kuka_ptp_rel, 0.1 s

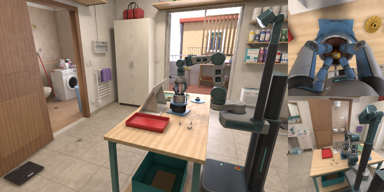R joints -29 37 0 107 1 74 138, 520 35 186, 0 0 -100, -83 -56 0, 34, tips 0 -26 158, 26 0 157, 0 27 157, -26 0 157. Torso joints 580. Base. Camera 291 1434 585, 36 -88 -29, -93 -38 -1

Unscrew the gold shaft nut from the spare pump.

GRIP(32.8)
SET_thumb({thumb_x 0.0, thumb_y 2.6, thumb_z 0.0})
SET_index({index_x -1.9, index_y 0.0, index_z -0.8})
SET_middle({middle_x 0.0, middle_y -2.2, middle_z -0.8})
SET_ring({ring_x 2.1, ring_y 0.0, ring_z -0.6})
